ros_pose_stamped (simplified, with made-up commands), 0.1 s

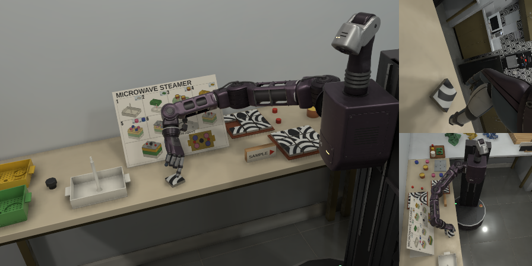R 603 -176 57, 38 21 -90, -48 88 0, 48, tips 13 -2 104, 13 81 106, 6 37 62, -8 34 55, -18 33 50. Base. Camera 502 951 853, -1 -86 -50, -100 6 -8
pose: {position: {x: 0.6030, y: -0.1756, z: 0.0572}, orientation: {x: -0.243, y: 0.944, z: 0.054, w: 0.216}}
gripper: {position: 0.0481}
thumb: {thumb_x: 0.0125, thumb_y: -0.0020, thumb_z: 0.1045}
index: {index_x: 0.0127, index_y: 0.0807, index_z: 0.1058}
middle: {middle_x: 0.0055, middle_y: 0.0368, middle_z: 0.0622}
ring: {ring_x: -0.0083, ring_y: 0.0342, ring_z: 0.0552}
little: {little_x: -0.0181, little_y: 0.0332, little_z: 0.0496}
base: {forward: 0.0000, left: 0.0000, turn_left: 0.000}

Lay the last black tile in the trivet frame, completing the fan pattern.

pose: {position: {x: 0.5976, y: -0.1767, z: 0.0398}, orientation: {x: -0.248, y: 0.943, z: 0.056, w: 0.215}}
gripper: {position: 0.0480}
thumb: {thumb_x: 0.0125, thumb_y: -0.0019, thumb_z: 0.1045}
index: {index_x: 0.0126, index_y: 0.0815, index_z: 0.1054}
middle: {middle_x: 0.0055, middle_y: 0.0371, middle_z: 0.0618}
little: {little_x: -0.0175, little_y: 0.0332, little_z: 0.0489}
